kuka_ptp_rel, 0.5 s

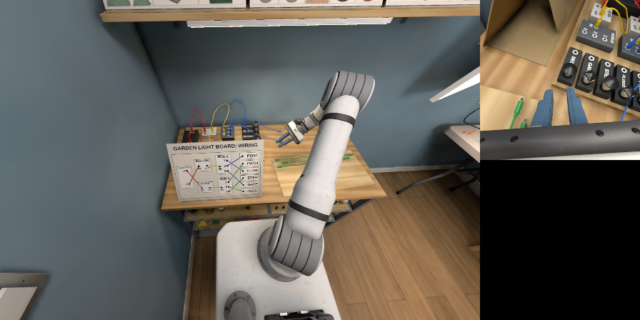R joints 28 51 90 39 76 14, 566 -110 129, -11 74 -66, 92 33 23, 19. Torso joints 520. Base. Camera -4 145 772, 59 -4 -80, -7 -100 0

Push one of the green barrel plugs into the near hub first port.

PTP_REL {A1 6.20, A2 11.10, A3 -7.86, A4 1.51, A5 5.10, A6 9.83}
